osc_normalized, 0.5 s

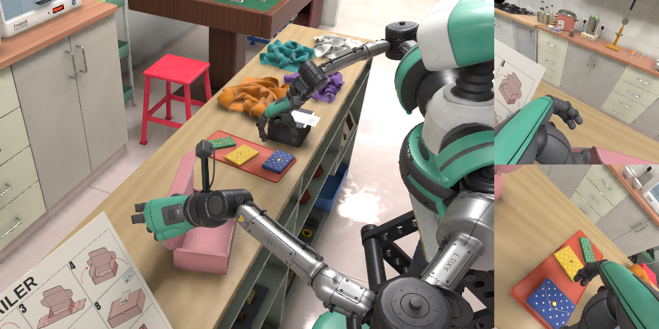R 396 -316 92, -18 -1 -98, 95 -25 -17, 73, tips 15 3 125, 23 91 125, 6 91 125, -10 40 66, -21 39 59. L 622 157 203, 26 -71 -65, -91 -40 8, 40, tips 15 -19 124, 24 -74 125, 6 -74 125, -10 -40 66, -21 -39 60. Base. Camera 410 885 873, 5 -80 -59, -99 -10 5

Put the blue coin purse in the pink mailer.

[-0.003, -0.005, -0.167, -0.023, 0.040, -0.199, -0.52, 0.000, 0.000, 0.000, 0.000, 0.000, 0.000, 0.000, 0.000, 0.000, 0.000, 0.000, 0.000, 0.000, 0.000, 0.000, 0.000, 0.000, 0.000, 0.000, 0.000, 0.000, 0.17, 0.000, 0.000, 0.000, 0.000, 0.000, 0.000, 0.000, 0.000, 0.000, 0.000, 0.000, 0.000, 0.000, 0.000, 0.000, 0.000, 0.000, 0.000]
